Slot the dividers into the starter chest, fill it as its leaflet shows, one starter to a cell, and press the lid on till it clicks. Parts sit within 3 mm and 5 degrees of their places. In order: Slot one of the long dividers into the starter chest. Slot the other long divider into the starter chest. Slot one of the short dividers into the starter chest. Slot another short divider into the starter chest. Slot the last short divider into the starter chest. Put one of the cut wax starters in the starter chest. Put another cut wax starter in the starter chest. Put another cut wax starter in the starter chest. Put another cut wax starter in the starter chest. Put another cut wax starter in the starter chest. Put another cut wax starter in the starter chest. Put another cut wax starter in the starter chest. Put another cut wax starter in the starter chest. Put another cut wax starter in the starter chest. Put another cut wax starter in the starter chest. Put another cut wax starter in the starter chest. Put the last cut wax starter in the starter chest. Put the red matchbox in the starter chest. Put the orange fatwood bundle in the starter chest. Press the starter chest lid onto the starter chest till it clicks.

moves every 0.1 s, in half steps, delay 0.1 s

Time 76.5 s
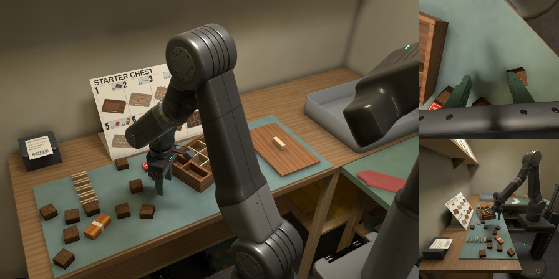C537 R459706459501600500478501403058e490574411

R449510448499478502500
R465508463500486500500
R479506477498492499500
R491502490
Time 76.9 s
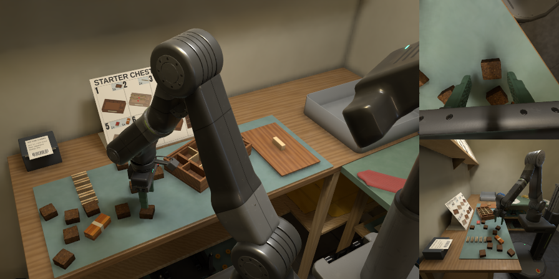C537 R451708451501600501489501401058e486575408

R499500497499498502500
hold
hold
hold
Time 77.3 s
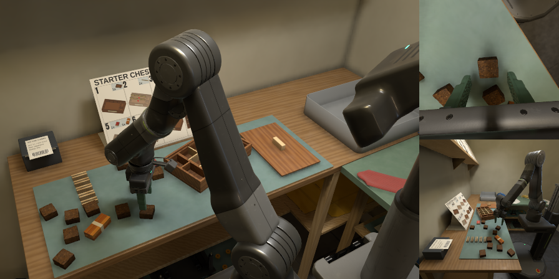C537 R450708450500600500491500400058e485575407

hold
R504498501
hold
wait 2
R501510498
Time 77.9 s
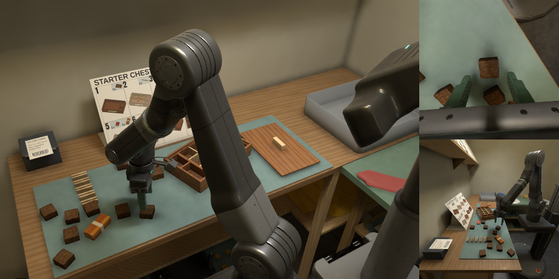C537 R450708450500600500491500400058e485575407

R501524498
R501538498
R502546501
R502538501
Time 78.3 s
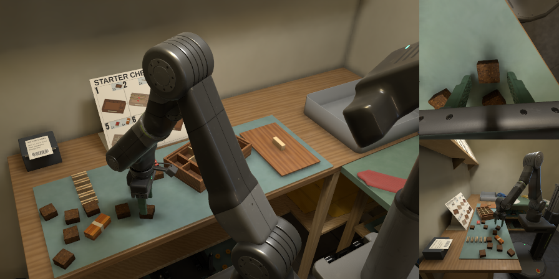C537 R450715450500600500491500400058e481577410

R503522499
R501508498
R501502498
hold
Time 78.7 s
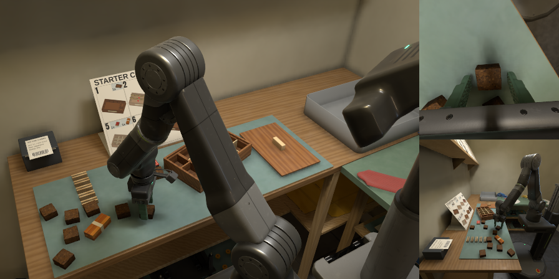C537 R450719450500600500491500400058e477581412

R503498499500500500474
hold
hold
hold
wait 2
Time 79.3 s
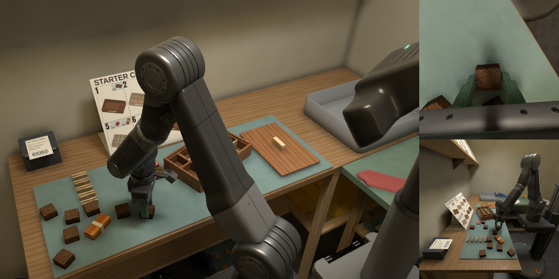C537 R450719450500600500491500400039e477581412

hold
hold
R503488499500500500490
R502474501500498500500
R506456507500492500500
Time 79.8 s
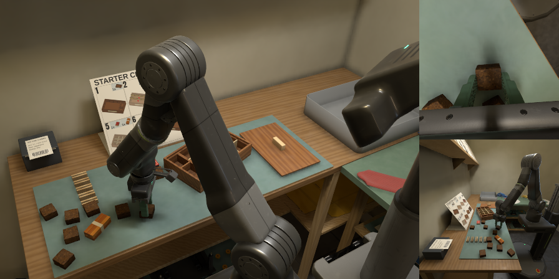C537 R450718450500600500491500400039e478580412

R514444514500484500500
R529442535500478500500
R542450557500472500500
R552464572500468500500
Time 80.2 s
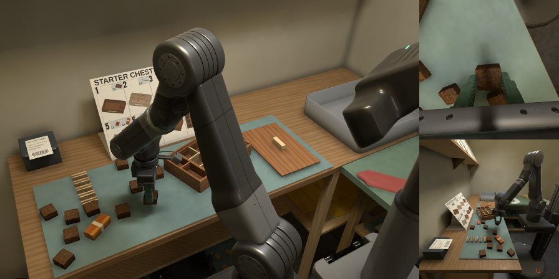C537 R455706456500600500504500400039e486575410

R558476578500468500500
R561484581502466501500
R561490581503466499500
R560494583501466498500
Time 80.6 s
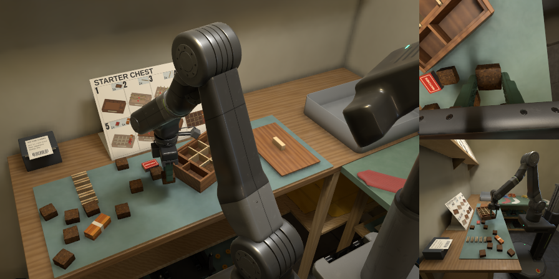C537 R467701474500600500530500405039e494574416

R560498583501464498500
R561502581502464501500
R559506579502466501500
R553508572502468501500
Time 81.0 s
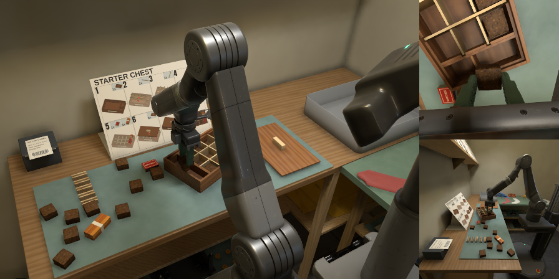C537 R482702494500600499557500418039e499579430

R545508560501468498500
R531506542501470498500
R517504524502476501500
R507500509502486501500
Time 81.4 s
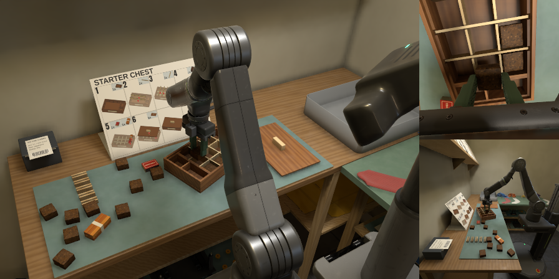C537 R489704504500600499572499431039e501582436

hold
R501498498
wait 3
R499498497
hold
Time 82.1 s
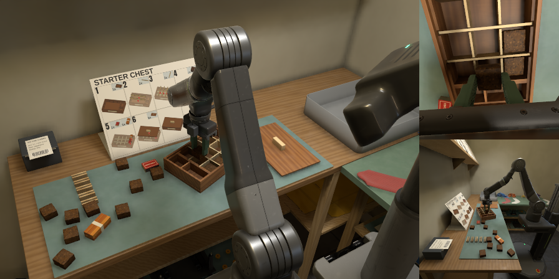C537 R489704505500600500575500433039e502583437

hold
hold
R500508496
R500518496500498500500
R501530498
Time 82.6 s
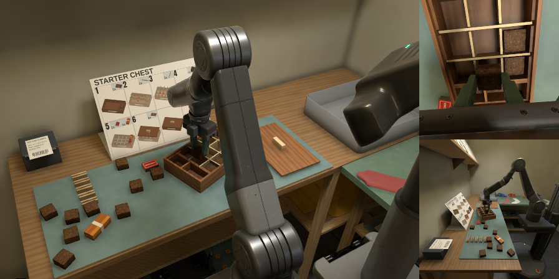C537 R489704504500600500575500433039e501583437

R501536498
R501530498
R501518498500500500523
R501508498
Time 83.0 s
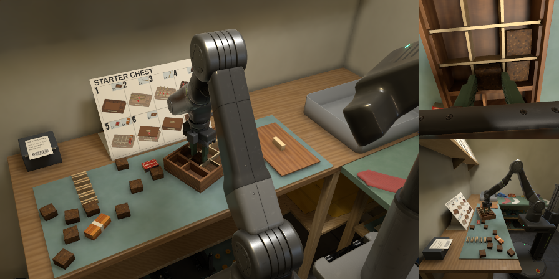C537 R489712504500600500575500434039e500587441

hold
hold
hold
hold
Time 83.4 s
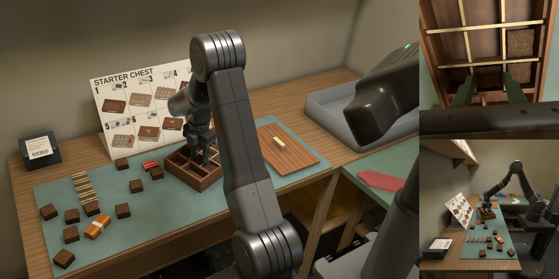C537 R489713504500600500575500434062e500587441

hold
hold
R501490498
R501478498500500500496
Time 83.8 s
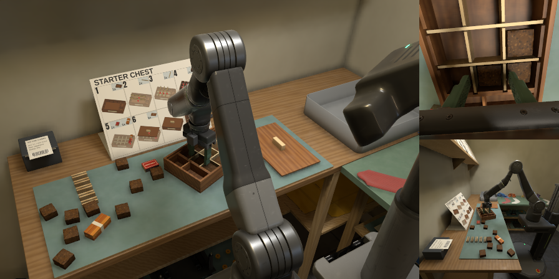C537 R489713504500600500575500434062e500587441

R497462497500502500500
R491452495500504500500
R471458491500510500500
R448472484500518500500
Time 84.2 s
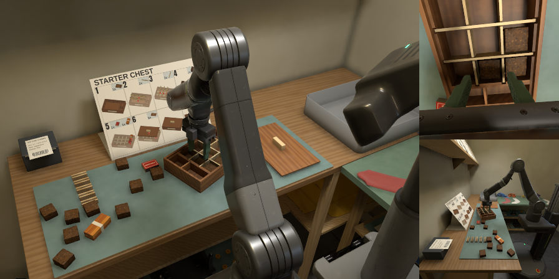C537 R487704504500600500574500432058e500583436

R427490478500524500500
R416504474500530500500
R410514472500532500500
R411518474500532500500
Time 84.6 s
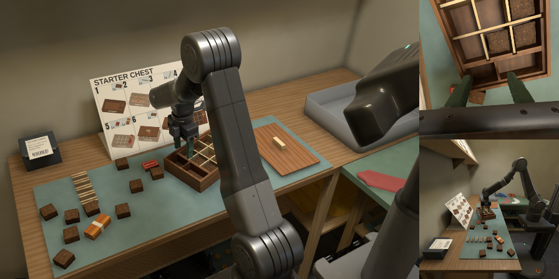C537 R473703500500600500561500421058e495583433

R425520477500530500500
R439520481500526500500
R458514486501520503500
R476508491501514503500
